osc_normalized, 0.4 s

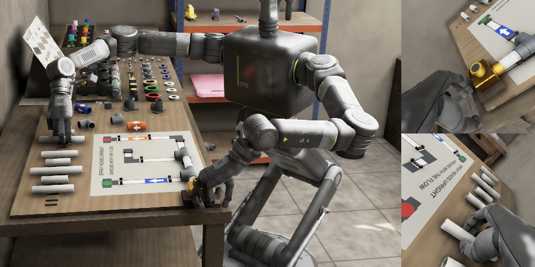R 628 -325 888, 0 0 -100, 63 78 0, 14, tips 15 33 123, 21 62 125, 4 62 124, -10 40 64, -22 39 57. L 613 273 886, 0 0 -100, -78 63 0, 44, tips 15 -17 124, 24 -76 125, 7 -76 125, -10 -40 66, -21 -39 60. Base. Camera 1534 1038 1571, -69 -61 -38, -67 74 2

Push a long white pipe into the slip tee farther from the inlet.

[0.000, 0.003, -0.003, 0.000, 0.000, 0.000, 1.00, -0.007, -0.014, 0.017, -0.001, -0.002, -0.002, -0.004, -0.006, 0.006, 0.000, 0.000, -0.016, 0.003, 0.009, -0.010, 0.001, 0.000, -0.001, 0.000, 0.000, 0.000, 0.08, 0.000, 0.000, 0.000, 0.000, 0.000, 0.000, 0.000, 0.000, 0.000, 0.000, 0.000, 0.000, 0.000, 0.000, 0.000, 0.000, 0.000, 0.000]
